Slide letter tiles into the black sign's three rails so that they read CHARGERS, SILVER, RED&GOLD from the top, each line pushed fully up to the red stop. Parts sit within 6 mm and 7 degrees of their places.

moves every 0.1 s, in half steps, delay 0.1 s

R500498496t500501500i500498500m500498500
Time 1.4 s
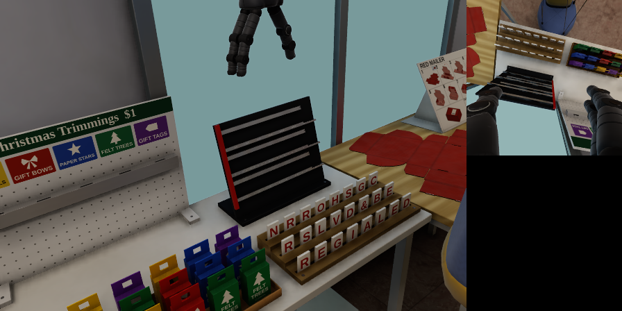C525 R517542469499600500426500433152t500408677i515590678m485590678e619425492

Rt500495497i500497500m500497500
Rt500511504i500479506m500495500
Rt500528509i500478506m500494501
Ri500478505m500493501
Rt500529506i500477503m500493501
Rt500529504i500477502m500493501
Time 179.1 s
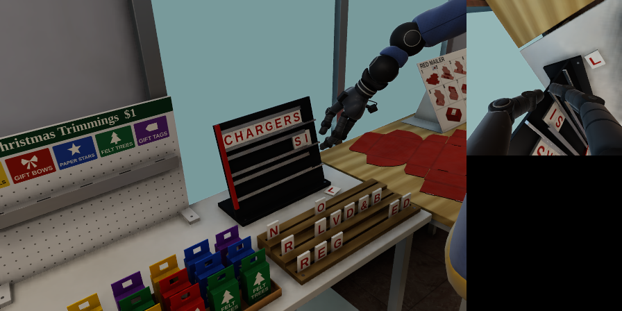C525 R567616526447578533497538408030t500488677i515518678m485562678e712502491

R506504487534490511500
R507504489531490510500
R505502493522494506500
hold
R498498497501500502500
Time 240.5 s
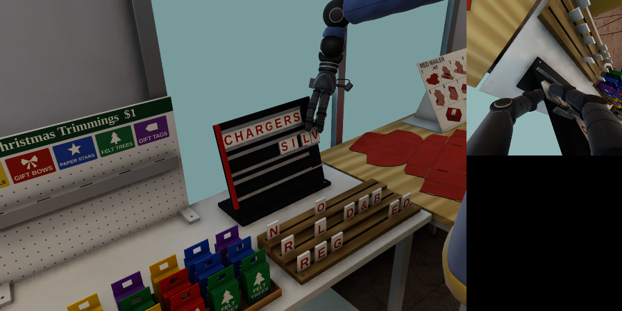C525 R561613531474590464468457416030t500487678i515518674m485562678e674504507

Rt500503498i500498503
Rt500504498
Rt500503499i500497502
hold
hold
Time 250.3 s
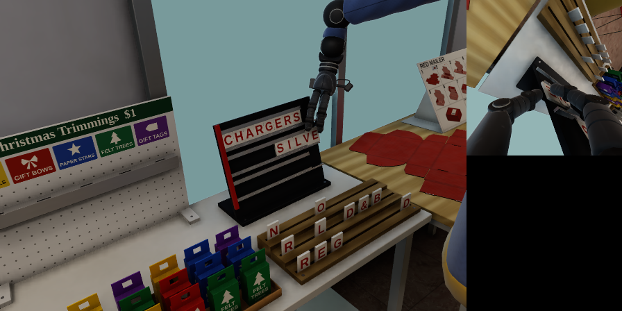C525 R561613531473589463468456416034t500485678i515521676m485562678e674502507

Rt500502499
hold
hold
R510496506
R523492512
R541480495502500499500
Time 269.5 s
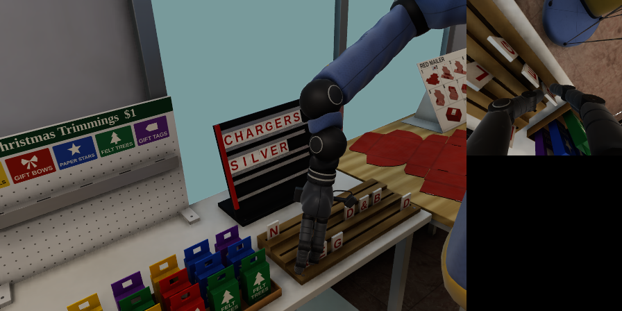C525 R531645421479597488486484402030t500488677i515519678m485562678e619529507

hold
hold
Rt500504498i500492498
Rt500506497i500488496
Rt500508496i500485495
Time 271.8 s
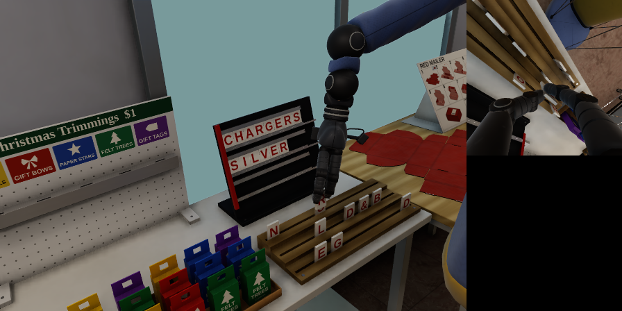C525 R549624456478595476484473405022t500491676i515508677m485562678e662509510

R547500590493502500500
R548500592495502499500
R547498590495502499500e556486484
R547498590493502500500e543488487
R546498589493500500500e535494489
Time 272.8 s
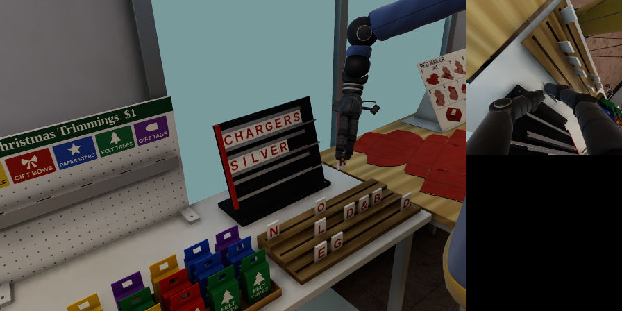C525 R576624507478590462481458411022t500491676i515508677m485562678e689504502

R522510594495502499500
R497518583495502499500
R477524569496500498500
R471520549499500498500
R476512530
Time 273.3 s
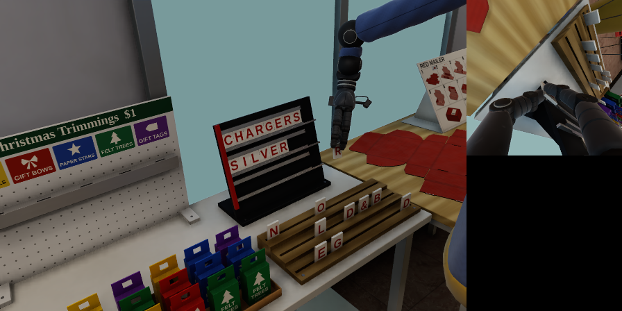C525 R577629531477587457480453414022t500491676i515508677m485562678e678505506

R488504511
R496500500
hold
hold
hold
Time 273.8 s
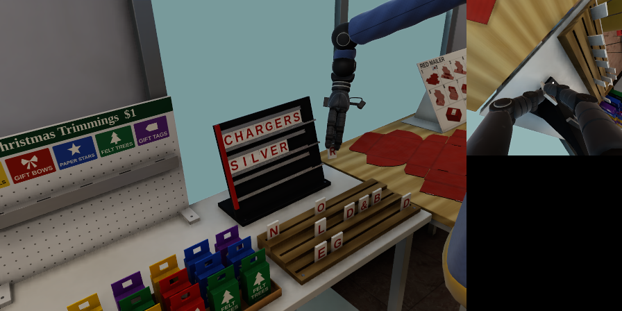C525 R575630534478588458480453414022t500491676i515508677m485562678e673507507

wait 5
R501496497
hold
hold
hold
hold
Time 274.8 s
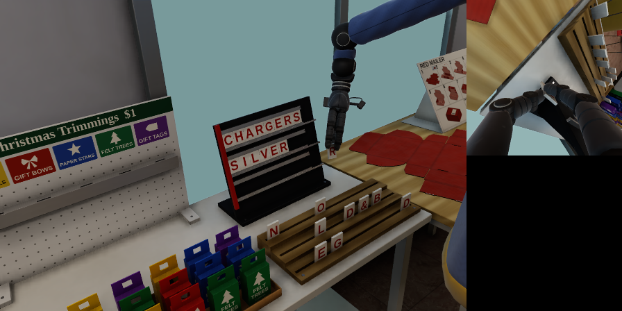C525 R575630534478588458480453414022t500491676i515508677m485562678e673507507

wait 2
R491496492497502502500
R480496486494504506500
R473498481496504505500
R469496479e483502503
R466494478503506501500
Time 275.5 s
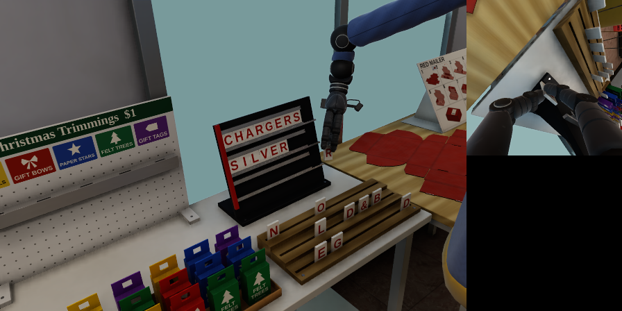C525 R570631531474586455479450416022t500491676i515508677m485562678e673508507

R472494479506512499500
R480496481506516499500
R487496485504516500500
R491498489503510501500
R494500494503506501500
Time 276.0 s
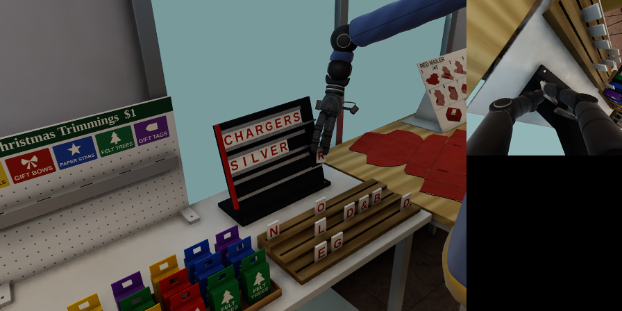C525 R564630527471588462469454417022t500491676i515508677m485562678e675509507

hold
Rt500502498i500497498
Rt500503497i500496497
Rt500505496i500494495
Rt500501499i500505498
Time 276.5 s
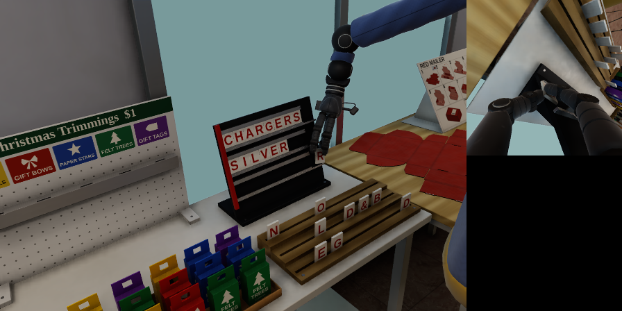C525 R564631527470588463468454417023t500490675i515509676m485562678e676509506

Rt500499502i500509499
Rt500496504i500510499
Rt500494505i500513501
Rt500497502i500506503
Rt500500499i500500503
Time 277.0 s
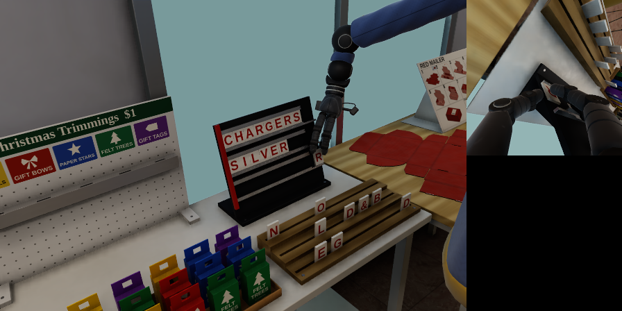C525 R564631527470588463468454417033t500486679i515522675m485562678e677509506

Rt500502498i500496502
Ri500496501
hold
hold
R511496507
R524492514
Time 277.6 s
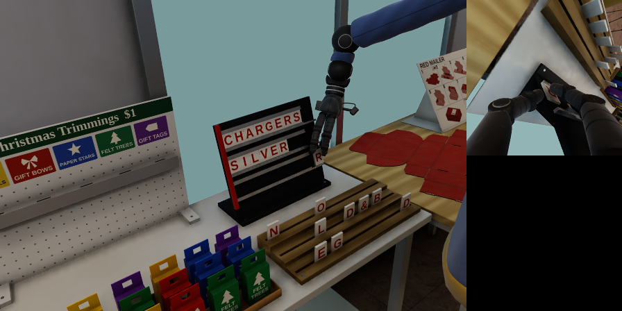C525 R564631527470588463468454417030t500488677i515519678m485562678e677509506

R543478494502498499500
R555464464504496500500
R547460429507494500500
R527466406508494498500e558484476
R497478395508494498500e530488488
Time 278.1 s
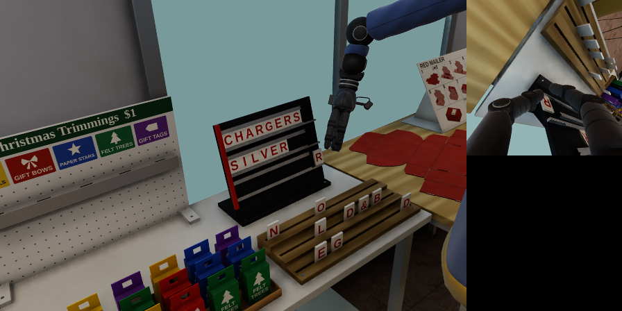C525 R575625521471589466470457415030t500488677i515519678m485562678e690506502

R473492393508494498500
R464502394506494499500
R461502396506494499500
R460500398506494499500
R460502394506494499500e462508515
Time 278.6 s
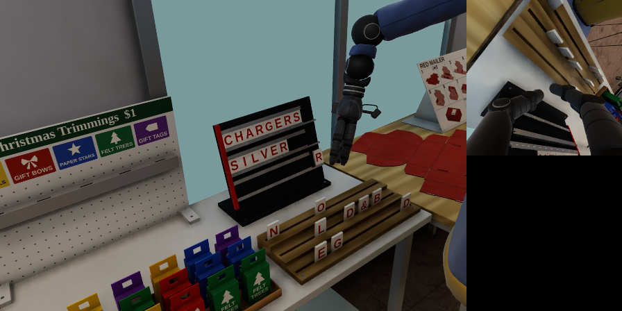C525 R569623493474592472474465410030t500488677i515519678m485562678e692506501

R461502396507494500500e456506516
R459500397509494499500
R459502397508494498500
R458504395506494499500
R459504397507494500500e419518516
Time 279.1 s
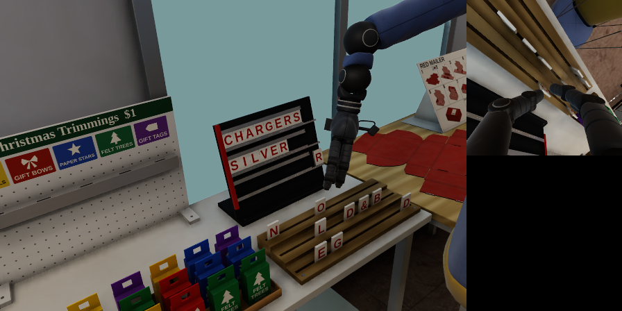C525 R557625465477595478478473406030t500488677i515519678m485562678e677509506

R461502396509494499500
R460504398509494499500
R461512400506494499500
R467528415506494499500e403534503
R476542435506494499500e420536498
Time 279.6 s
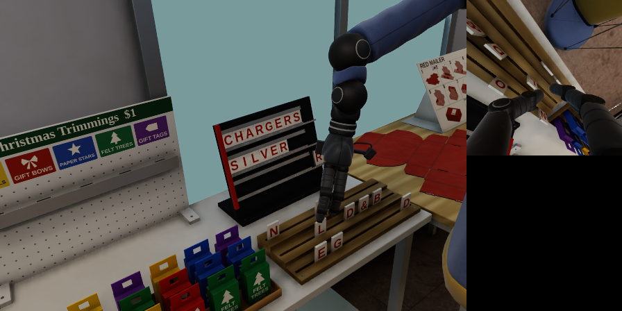C525 R546627437479596484483480403030t500488677i515519678m485562678e649516511

R489544460504496500500e459534496
R499536487
R502520496
R502506499
hold
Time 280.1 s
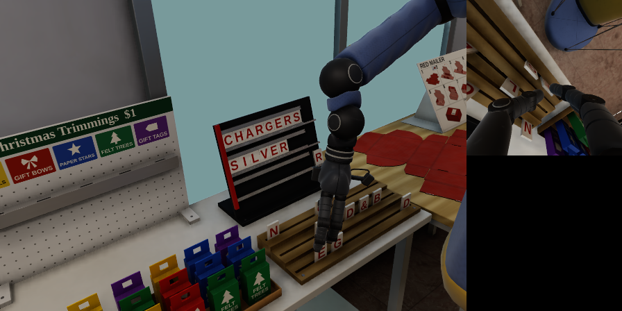C525 R543638429480597487486484402030t500488677i515519678m485562678e637523510

R498498497
hold
hold
hold
hold
hold
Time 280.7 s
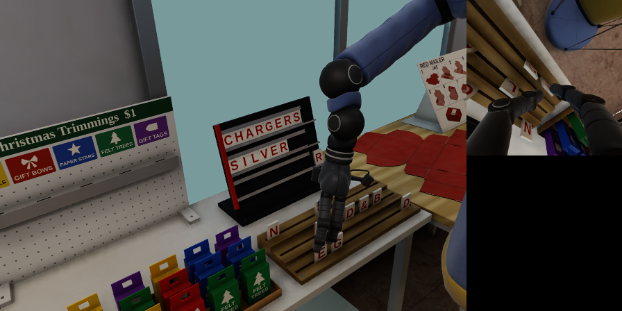C525 R543638429480597487486484402030t500488677i515519678m485562678e637523510

R499498498
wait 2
R501498497
hold
R501506497
R499518498
R499524498503500501500
R499524498
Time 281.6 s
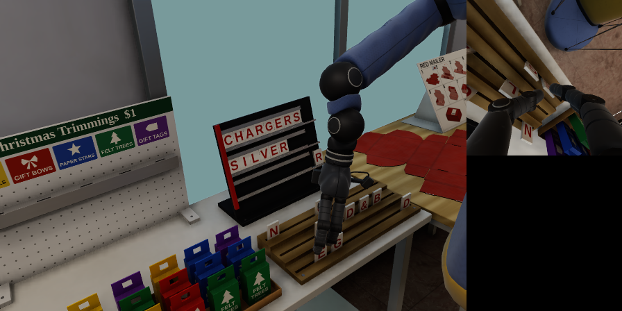C525 R543640429480597487486484402030t500488677i515519678m485562678e637525510

R501522497
R502516496
R501506495
R501500495
hold
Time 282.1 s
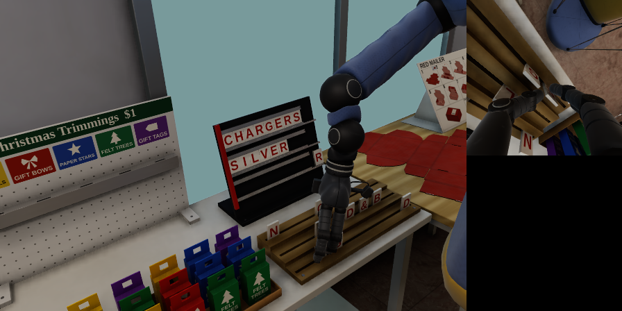C525 R543645429479597488486485402030t500488677i515519678m485562678e637529509

hold
hold
Rt500504498i500487497
hold
Rt500504498
Rt500504498i500492498
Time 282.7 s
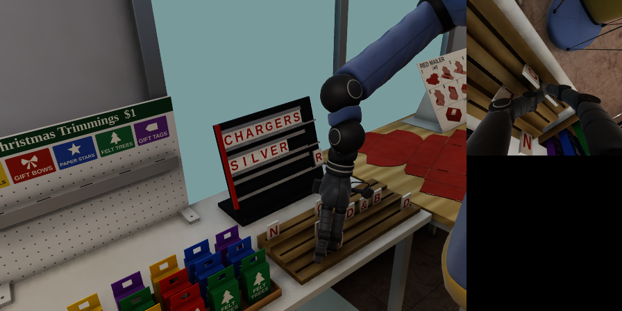C525 R543645429479597488486485402024t500490676i515511676m485562678e637529509

Rt500506497i500489496
Rt500507496i500485495
Rt500509496i500484494
Rt500510496i500483493
Rt500511496i500482491
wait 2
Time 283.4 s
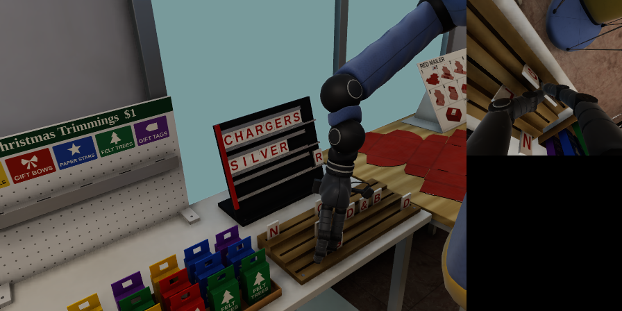C525 R543645429479597488486485402022t500490676i515508677m485562678e637529509

R499478498
R499452498e501466506
R499426498500502500500e506450510
R504414502497502499500e518440511
R515424530495500499500e558444508
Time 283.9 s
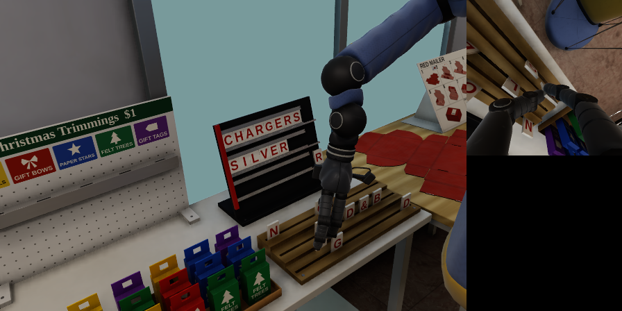C525 R543634429479597487485484402022t500491676i515508677m485562678e637522510

R526442561493500500500e598454501
R535468581490502499500e619470494
R541490592490502499500e618476488
R541498596491502501500
R539498595493502500500
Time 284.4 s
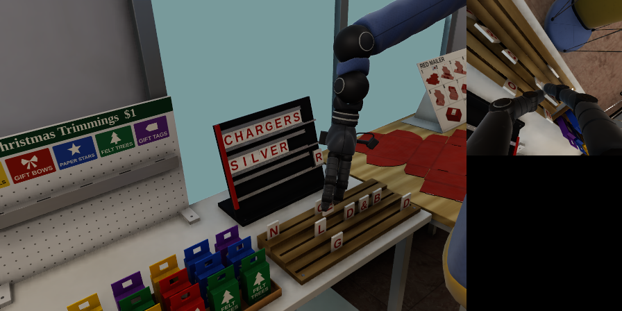C525 R552624449479596480484477404022t500491676i515508677m485562678e660511510

R539500593493502500500
R539500593493502500500
R542500593493502500500e563482482
R542500593493502500500
R540500594493502500500
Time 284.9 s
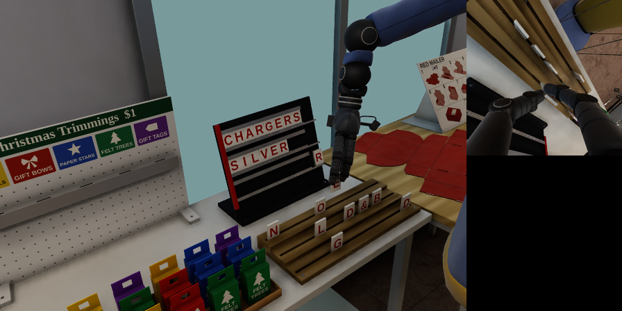C525 R564624475479594473483469407022t500491676i515508677m485562678e682507505

R540498594493502500500
R540498594493502500500
R539498593493502500500
R539498593493502500500e504494500
R539500593495502499500e495490503
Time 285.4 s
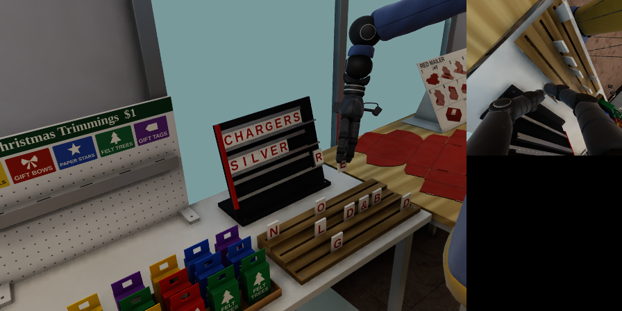C525 R575624502478591465481461410022t500491676i515508677m485562678e691506501

R529504594495502499500
R514510596493502500500
R494518586495502499500
R475522570495500499500
R471520546
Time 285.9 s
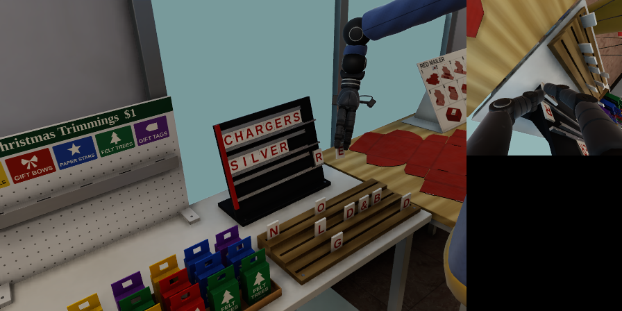C525 R579627527477588458480454414022t500491676i515508677m485562678e684505504

R475512528
R486504512502502499500
hold
hold
hold
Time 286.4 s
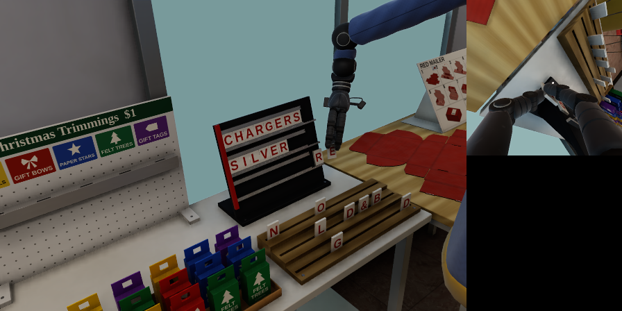C525 R575630533477588457479453414022t500491676i515508677m485562678e674508507

hold
hold
hold
R498496497
hold
hold
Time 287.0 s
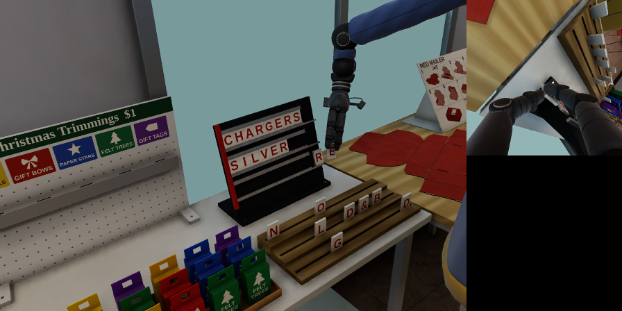C525 R574630533477588458479453414022t500491676i515508677m485562678e673508507

hold
R491498492497502502500
R481498488493502504500e484506500
R471498482e477504504
R468496477498502501500
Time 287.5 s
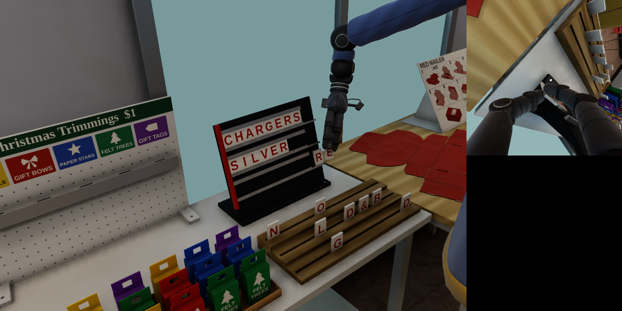C525 R572631532475586455479450416022t500491676i515508677m485562678e672508507

R468496477503506501500
R475494480505512501500
R480496481507516500500
R485496486506516499500
R491498489504510500500
